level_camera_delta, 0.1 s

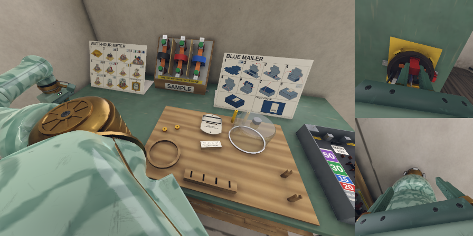R 216 929 -246, -1 100 0, -13 0 -99, 110. L -508 414 470, 0 100 0, -25 0 -97, 23. Base. Head 58 44. Camera 1370, 0 69 72, 100 0 0

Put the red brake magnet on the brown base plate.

R500500500 L501503499500500500477 B500500500
